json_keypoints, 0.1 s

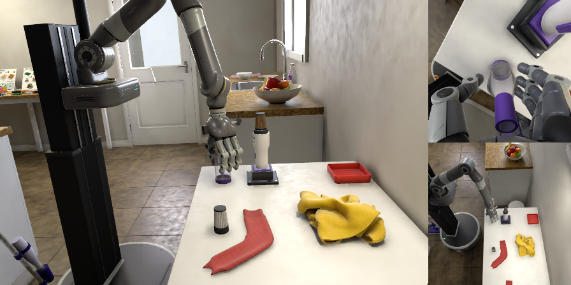R 538 -83 69, 2 -2 -100, 70 -72 3, 68, tips 0 -46 175, 30 44 178, 0 45 178, -30 45 178. Camera 750 -1204 496, -20 94 -29, 98 18 -7
{"arm": {"points": [535.3, -80.8, 189.2, 507.2, -51.4, 68.1, 568.2, -114.1, 70.4], "thumb": [0.0, -45.9, 175.3], "index": [30.3, 44.4, 177.6], "middle": [0.0, 45.0, 177.7], "ring": [-30.3, 44.7, 177.6]}}

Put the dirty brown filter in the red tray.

{"arm": {"points": [534.9, -80.6, 194.2, 506.0, -50.4, 73.0, 568.6, -114.7, 75.3], "thumb": [0.0, -48.6, 175.4], "index": [30.3, 46.5, 177.6], "middle": [0.0, 46.6, 177.8], "ring": [-30.3, 46.6, 177.6]}}
